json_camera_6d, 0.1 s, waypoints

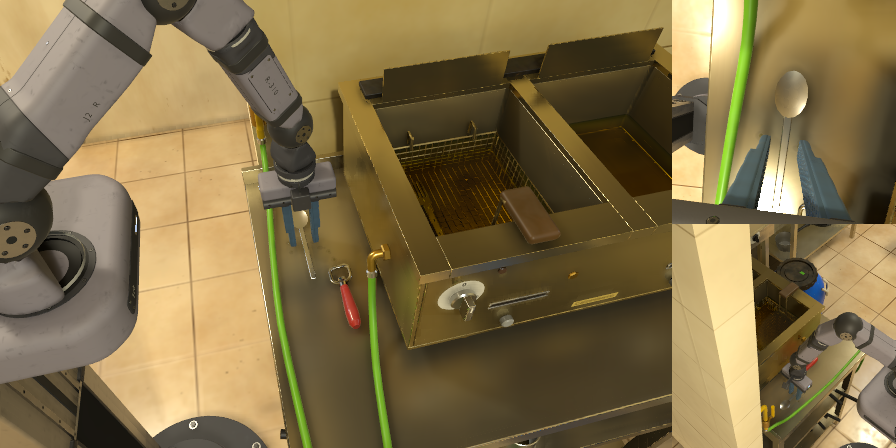R -63 24 979, 3 65 76, 98 -18 12, 33. Camera 774, -2 -66 -75
{"arm": {"position": [-0.063, 0.024, 0.979], "rotation": [-0.215, -0.739, 0.638, 0.976, -0.180, 0.120], "gripper": 0.033}}

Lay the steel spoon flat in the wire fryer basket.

{"arm": {"position": [-0.063, 0.027, 0.983], "rotation": [-0.215, -0.739, 0.638, 0.976, -0.181, 0.119], "gripper": 0.033}}
